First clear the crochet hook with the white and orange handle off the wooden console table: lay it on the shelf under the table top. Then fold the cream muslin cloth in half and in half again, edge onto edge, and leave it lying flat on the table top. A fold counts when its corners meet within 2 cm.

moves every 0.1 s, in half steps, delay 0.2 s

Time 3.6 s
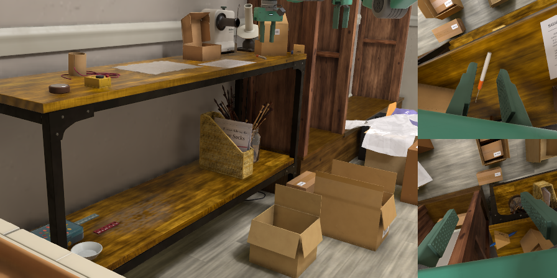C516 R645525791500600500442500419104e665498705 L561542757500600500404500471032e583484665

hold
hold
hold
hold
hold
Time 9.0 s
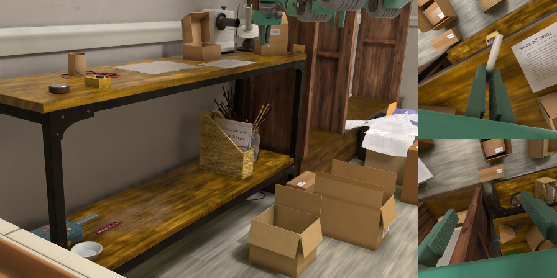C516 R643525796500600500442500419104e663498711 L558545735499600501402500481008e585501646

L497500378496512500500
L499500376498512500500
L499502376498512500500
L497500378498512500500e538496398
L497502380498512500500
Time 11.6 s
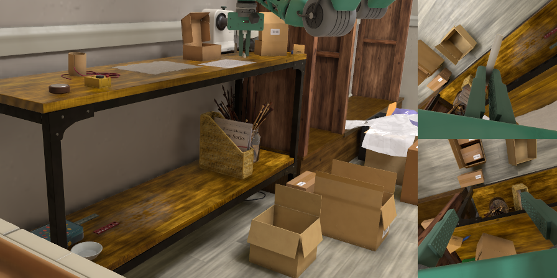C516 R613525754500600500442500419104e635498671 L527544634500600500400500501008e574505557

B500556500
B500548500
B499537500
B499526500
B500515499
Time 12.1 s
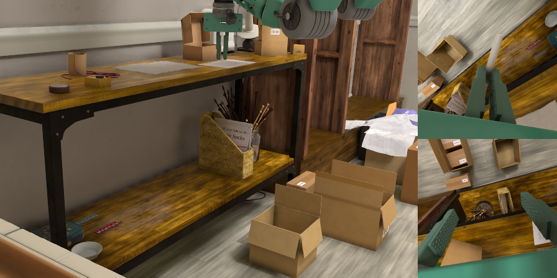C516 R596525729500600500442500419104e617498646 L509544610500600500400500501008e556505532

hold
hold
hold
hold
hold
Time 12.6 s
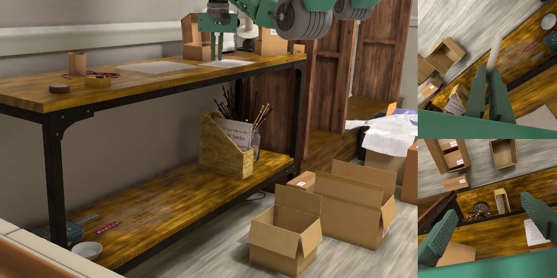C516 R593525726500600500441500419104e613498640 L506544606500600500400500501008e551505526

hold
hold
hold
R500504500 L500504500
R500512500e500512500 L500512500e500512500
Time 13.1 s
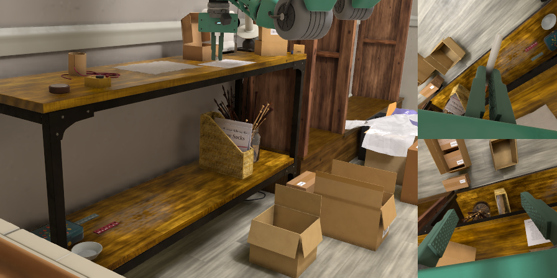C516 R593525725500600500441500419104e613498640 L507544606500600500400500501008e551505526

R500524500e500524500 L500524500e500526500
R500536500e500536500 L500536500e500538500
R500546500e500546500 L500546500e500544500
R500556500e500554500 L500554500e500550498
R500558500e500556500 L500558500e500552498
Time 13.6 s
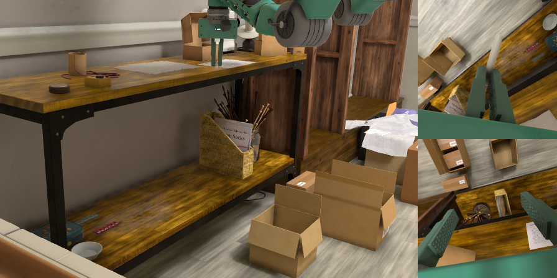C516 R593530725500600500441500419104e613502640 L506550606500600500400500501008e551509526

R500556500e500556500 L500556500e500554500
R500552500e500554500 L500552500e500552500
R500550500e500552500 L500550500e500552500
R500550500e500550500 L500550500e500550500
R500550500e500550500 L500550500e500550500
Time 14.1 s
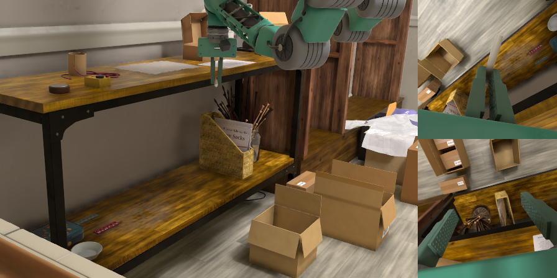C516 R593544725500600500441500419104e613515640 L507563606500600500400500501008e551521526

R500550500e500550500 L500550500e500550500
R500550500e500550500 L500550500e500550500
R500550500e500550500 L500550500e500550500
R500548500e500548500 L500548500e500550500
R500548500e500548500 L500548500e500550500
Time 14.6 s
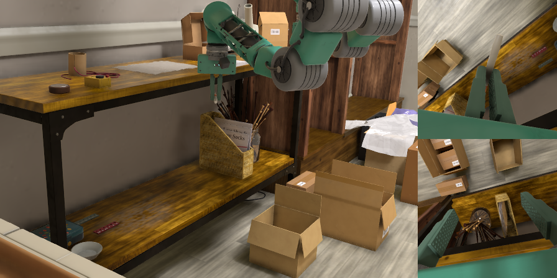C516 R593556725500600500441500419104e613527640 L507575606500600500400500501008e551533526

R500548500e500548500 L500548500e500550500
R500550500e500550500 L500550500e500548500
R500548500e500548500 L500548500e500548500
R500548500e500548500 L500546500e500548500
R500546500e500546500 L500546500e500548500
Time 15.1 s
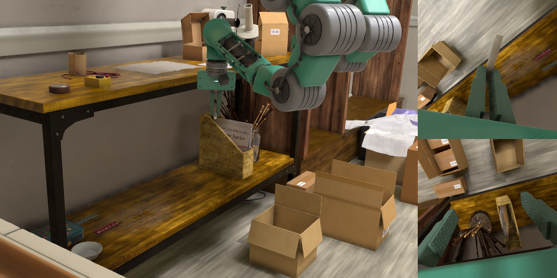C516 R593567725500600500441500419104e613539640 L507587606500600500400500501008e551545526

R500544500e500544500 L500544500e500546500
R500536500e500538500 L500538500e500542502
R500528500e498530502 L500526500e498534504
Re500518500 L500514500e498520502
R500506500
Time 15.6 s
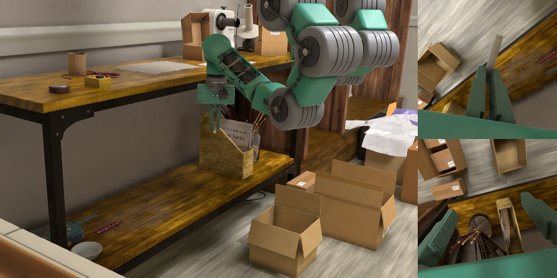C516 R593577725500600500441500419104e613549640 L507597606500600500400500501008e551556526

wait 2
L500502500
hold
L498508500
L494530498
L488558497
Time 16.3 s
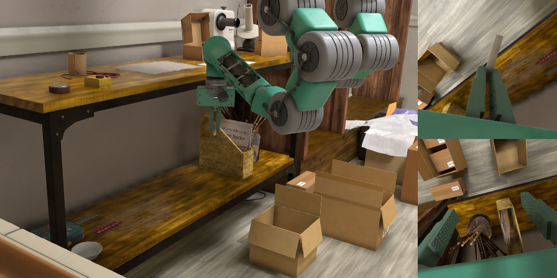C516 R593579725500600500441500419104e613552640 L507598606500600500400500501008e551559526

L484588493
L478606493
L475614491
L476616493
L476616493
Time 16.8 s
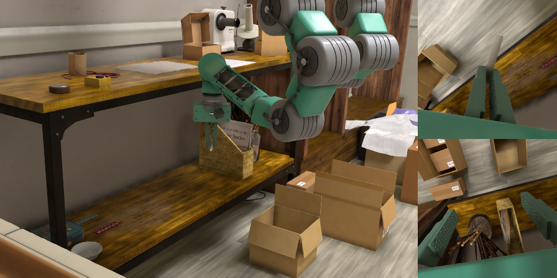C516 R593579725500600500441500419104e613552640 L504613605500600500400500501008e552564525

L478616493
L475616491
L475618491
L470614494
L464612496
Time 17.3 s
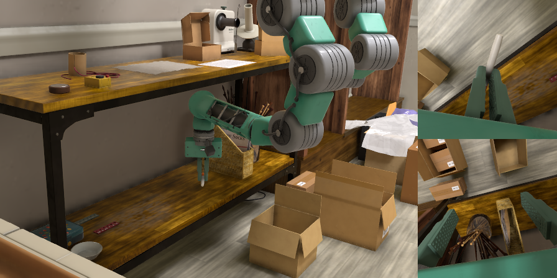C516 R593579725500600500441500419104e613552640 L498641603500600500400500501008e552571527

L446604503
L431592512
L413574521
L401556527
L394538532
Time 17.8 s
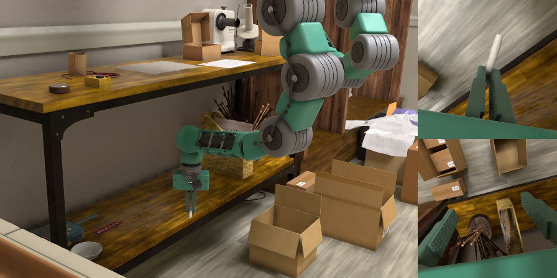C516 R594579725500600500441500419104e613552640 L488667603500600500400500501008e546576535

L390528534
L392524534
L400528532
L427536522
L455544514
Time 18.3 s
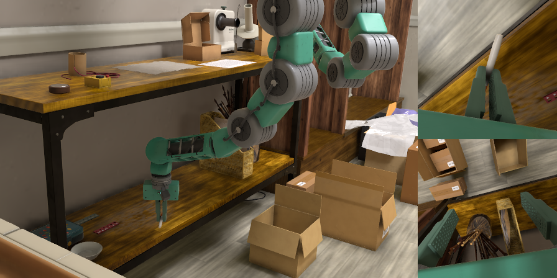C516 R593579725500600500441500419104e613552640 L463677610500600500400500501008e527574553

L480544505
L494536502500500500514
L500520500
hold
hold
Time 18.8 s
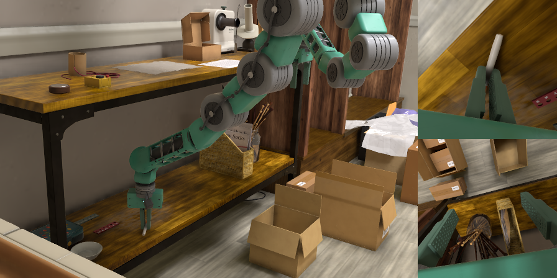C516 R593579725500600500441500419104e613552640 L452686614500600500400500501008e511568565

R500500500
hold
L500498500
L502480498
L504462498
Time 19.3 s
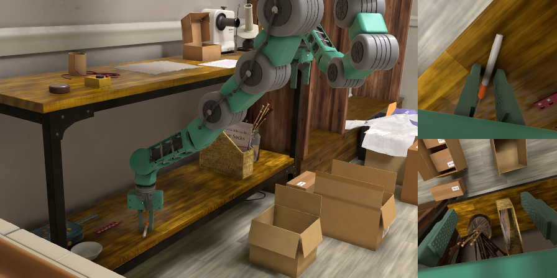C516 R593579725500600500441500419104e613552640 L452687614500600500400500501022e510567565

L506454496
L506462496
L502476498
hold
hold
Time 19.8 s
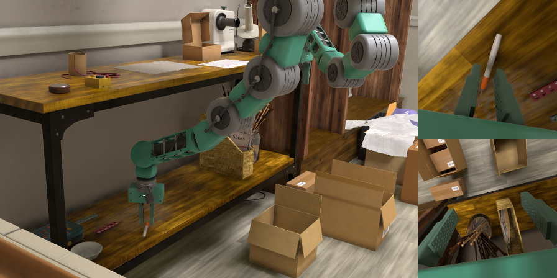C516 R593579725500600500441500419104e613552640 L453680613500600500400500501022e516570560

hold
hold
hold
L523492487
L549484473
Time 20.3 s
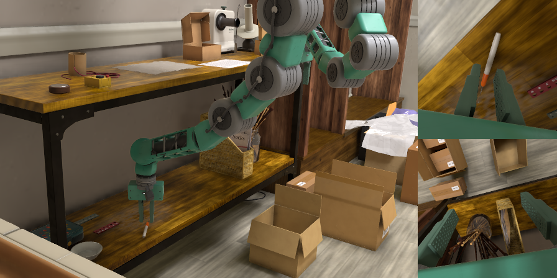C516 R593579725500600500441500419104e613552640 L453679613500600500400500501022e517570560

L582478453
L601474442
L605464440500500500500
L599454445500500502503
L589438451502502504500
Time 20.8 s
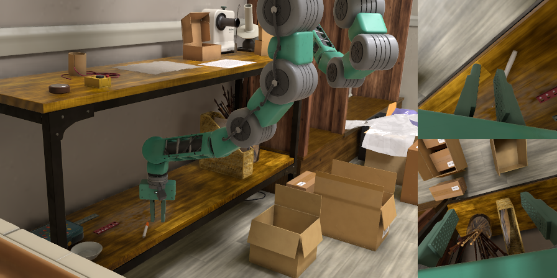C516 R593579725500600500441500419104e613552640 L465675606500600500400500501022e531575549

L580422460502504504500
L562402471502508506500
L543390484504508508500
L522382495505510512500
R496498498502498500460 L510378503505510512500
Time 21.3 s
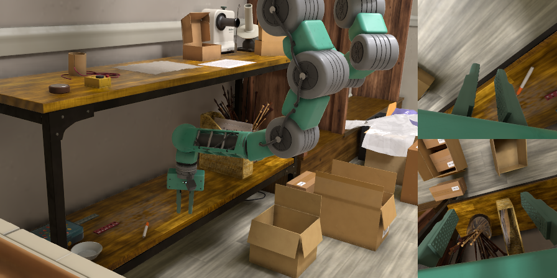C516 R593579725500600500441500419104e613552640 L486659595496600502400496504025e553574529

R483488483504492502460 L504376508505510512500
R464476464508484506460 L503374510507510512500
R445462443512474507500 L502376508505512512500
R432454428515466509500 L502374506505512512500e503494488
R426450422517464509460 L502376508505510512500
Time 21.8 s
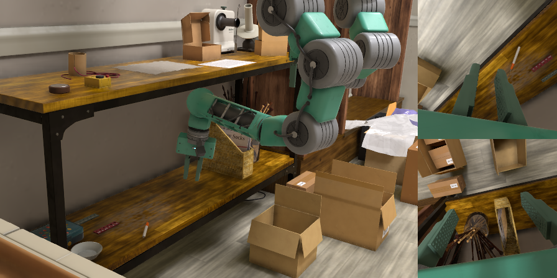C516 R590576723499600503445501416104e613552637 L489630596487599507402486511025e560568520

R424448422517462509460 L503376510507510512500
R424444422517462509460 L503374510507510512500
R424446422517464509460e528500468 L502378508505510512500
R422446420517464511460 L503376510505510512500
R422448420517462511500 L501376510505510512500
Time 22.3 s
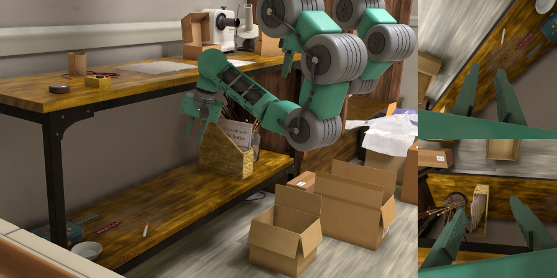C516 R574565705489598515471511405065e618554626 L490600597478597513405475519025e560565518

R421448418517462511500 L501376510507510512500
R420444420517462509500 L501374510507510512500e470504536
R418446422517462509500 L503376510505512512500
R412450429514462507500 L497380514505512512500
R401454443512460505500 L483384527503512510500
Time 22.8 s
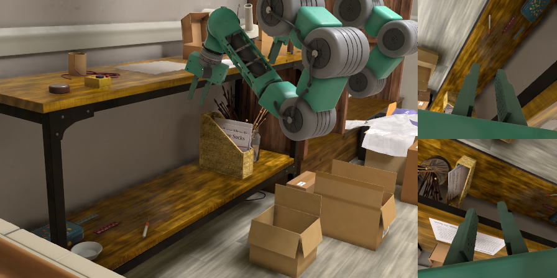C516 R555552686475594524499525403027e624555624 L490570599469593520410465525025e556561521

R392466460510460499500 L466398540500512506500
R383480488506462496500 L443424559496514500500e433460596
R381492513501466490500 L424454572494514496500
R384502534499468486500 L412482581492514492500
R388508544497472484500 L412502581489512489500
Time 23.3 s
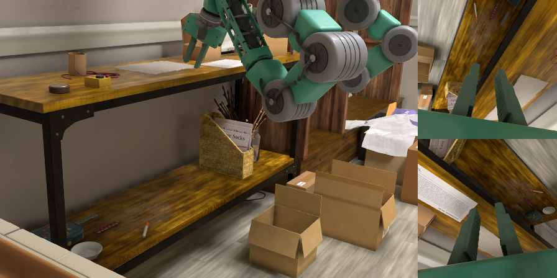C516 R532543673467591524529534410025e614552632 L485545606466591524415460534025e546552535

R396512546497474484500 L414512577487510489500
R398512548497476484500e397466550 L416514575489510489500
R399512550497474484500 L416514575489510489500
R397510552497476484500 L414514577489510489500
R401512549495476484500 L416514575489510491500
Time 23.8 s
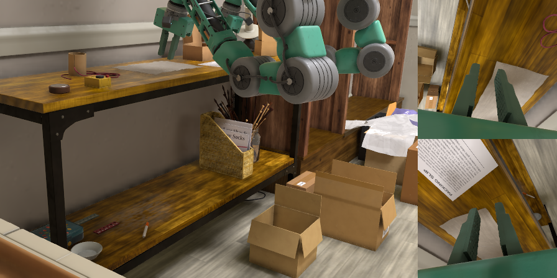C516 R506544682475596515553527420025e590542642 L465544625477596518416471545025e528542557

R404512547497478486500 L420514572489510491500
R410510545497478486500 L424514568489510491500
R414510545497478486500 L427514564491510490500
R420508542497480488500 L431512560492508492500
R434508538497484490500 L441510551494506494500
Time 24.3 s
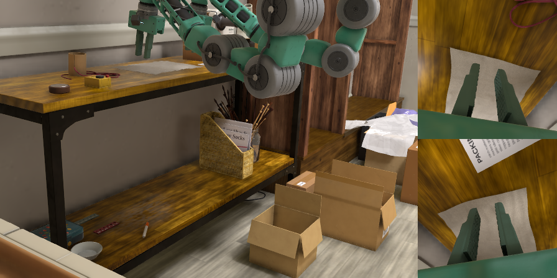C516 R483547693486599508571516431025e567531653 L446547642487599510418484554025e510530575

R449506527500488492500 L456510540496506494500
R475504517 L477510523
hold
R502502504
L502504500
